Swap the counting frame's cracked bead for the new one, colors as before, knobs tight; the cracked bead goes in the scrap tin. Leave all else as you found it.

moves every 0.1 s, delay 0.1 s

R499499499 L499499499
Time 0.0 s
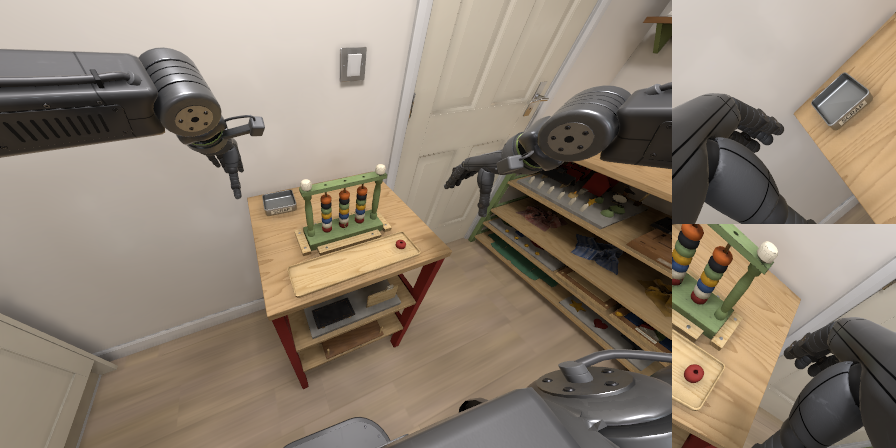C543 R568569343500600500471500596080t513490603i518589604m503590605r489590602l476588586e614511258 L452561348500600500529500404081t513510603i518411604m503410605r489410602l476412586e408513268 E483543

R499497499 L499498499
R499493499e500494501 L499493499e500494501
R500487498e500487501 L499487498e500488501
R500479498e500479501 L499479498e500480501
R500473498e500476501 L500474498e500476500
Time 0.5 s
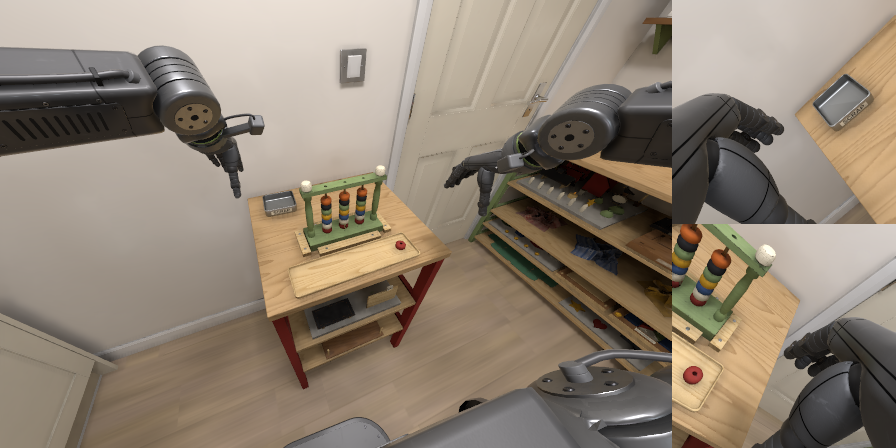C543 R568569343500600500471500596080t513490603i518589604m503590605r489590602l476588586e614510258 L452561348500600499529499404081t513510603i518411604m503410605r489410602l476412586e408512268 E483543

R499468499e500474500 L500468498e501473500
R499468499e500474501 L499468499e501473500
R499471499e500474501 L499471499e501474500
R499473498e500475501 L499474499e500475501
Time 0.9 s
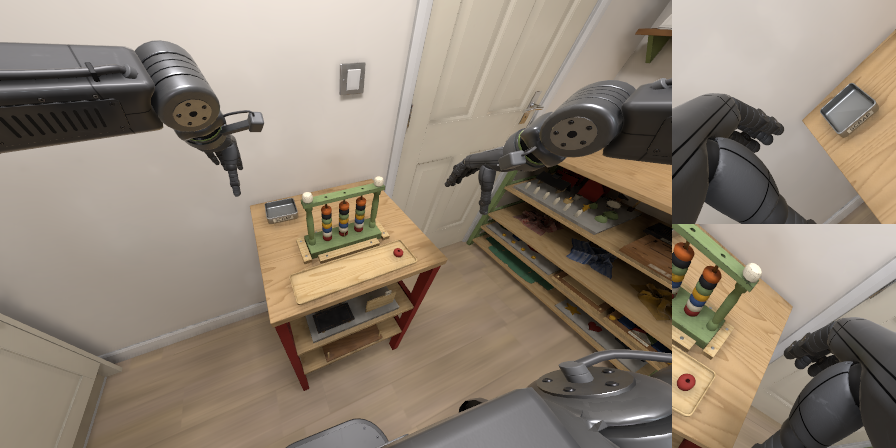C543 R568567343500600500471500596080t513490603i518589604m503590605r489590602l476588586e614510258 L452559348500600500529499404081t513510603i518411604m503410605r489410602l476412586e408512268 E483543

R499474498e500475501 L499474498e500475501
R500473498e500474501 L499474498e500475501
R500473499e500474501 L499474498e500474501
R500473499e500474501 L500474499e501474501
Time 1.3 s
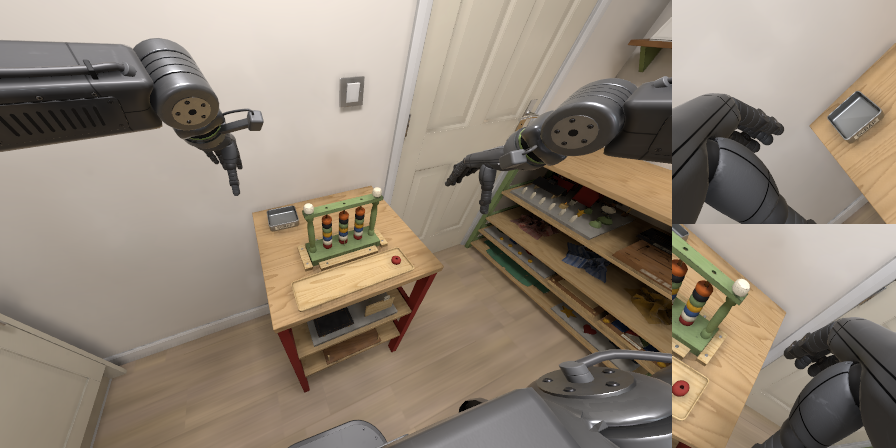C543 R568567343500600500471500596080t513490603i518589604m503590605r489590602l476588586e614510257 L452559348500600499529499404081t513510603i518411604m503410605r489410602l476412586e408512268 E483543

R499474499e500474502 L500474499e501475501
R499474498e500474501 L499474499e500475501
R499474498e500474501 L499474498e500475501
R499474498e500474501 L499474498e500475500
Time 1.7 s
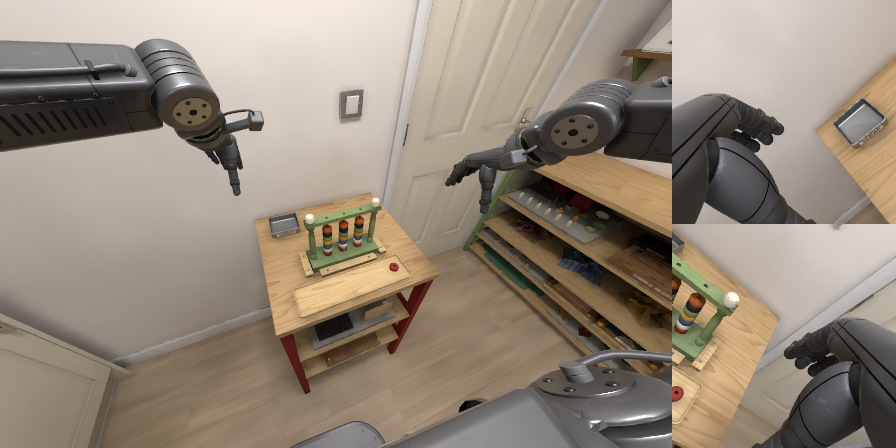C543 R568567343500600500471500596080t513490603i518589604m503590605r489590602l476588586e614510257 L452560348500600499529499404081t513510603i518411604m503410605r489410602l476412586e408512268 E483543

R499474498e500475502 L499474498e500475501
R499475499e500474502 L499475499e500475501
R500478499e500474502 L499479499e500476501
R500484499e500479502 L499485499e500481501
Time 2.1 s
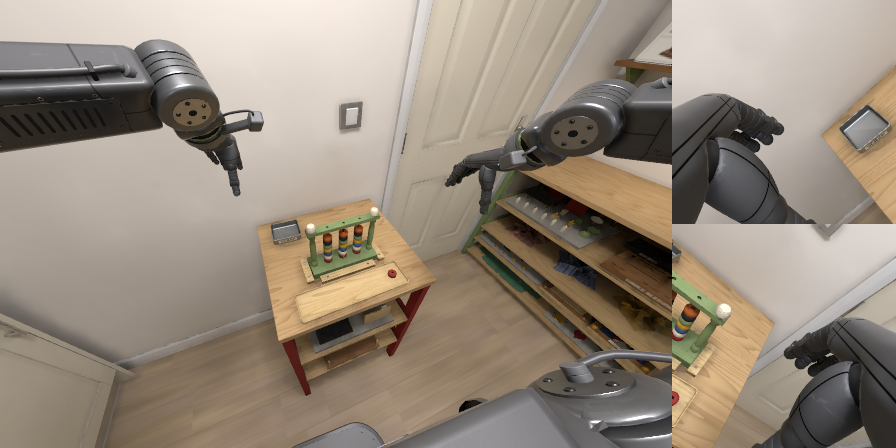C543 R568568343500600500471500596080t513490603i518589604m503590605r489590602l476588586e614510258 L452560348500600500529499404081t513510603i518411604m503410605r489410602l476412586e408512268 E483543

L499491498
R499496498
hold
hold
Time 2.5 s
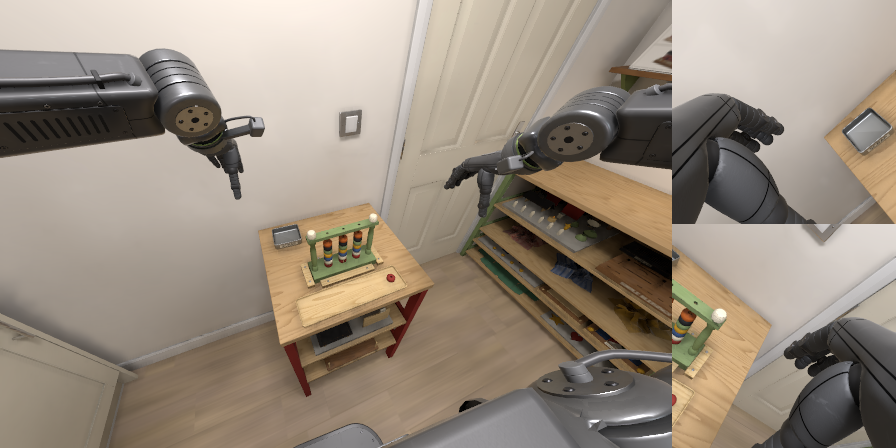C543 R568569343500600500471500596080t513490603i518589604m503590605r489590602l476588586e614511258 L452561348500600499529499404081t513510603i518411604m503410605r489410602l476412586e408513268 E483543

hold
Li501500500r500506501l500501500
Lm501500500r500528499l501515506
Li502500500r501552479l504541500
Lm502500500r502548457l506553479
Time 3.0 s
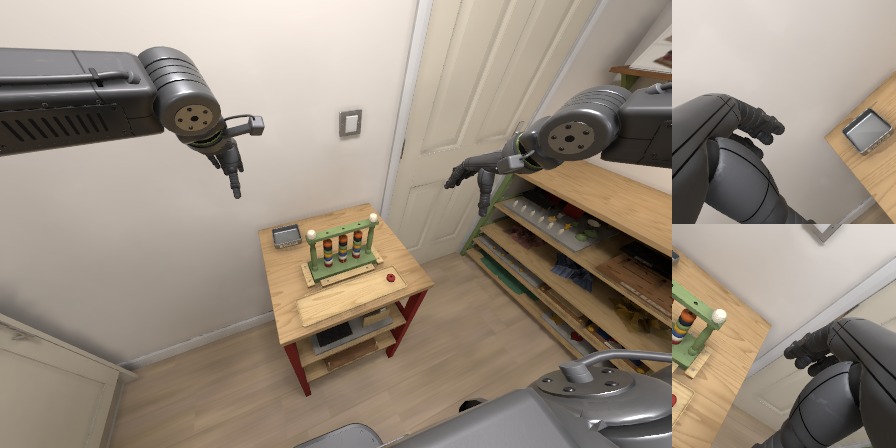C543 R568569343500600500471500596080t513490603i518589604m503590605r489590602l476588586e614511258 L452561348500600499529499404081t513510603i519411604m504410605r491440600l478430591e408513268 E483543

Lr500527459l504538462
Lr500504476l501515465
Lr501500491l500500483
Ll500499494
